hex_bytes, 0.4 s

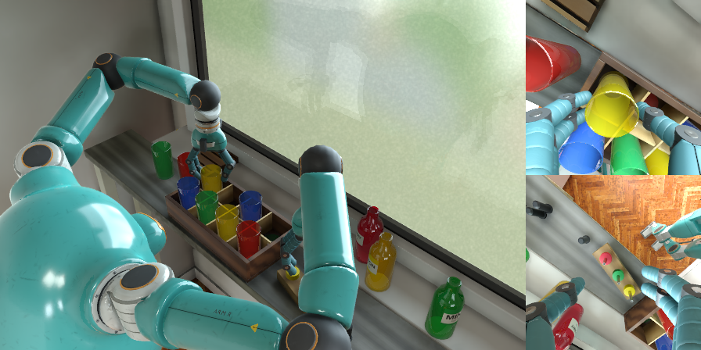R 90 741 656, 1 100 -2, -100 1 4, 69, tips 0 -44 146, 12 42 146, -12 43 146. L -145 820 1040, -1 100 0, 96 1 -29, 51, tips 0 35 145, 12 -34 147, -12 -34 147. Base. Camera 1868, -1 62 78, 100 1 0

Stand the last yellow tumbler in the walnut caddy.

8008008008008008007268008008008008008008008008008097F571F8018007F1736800878801800794800800794801800800800
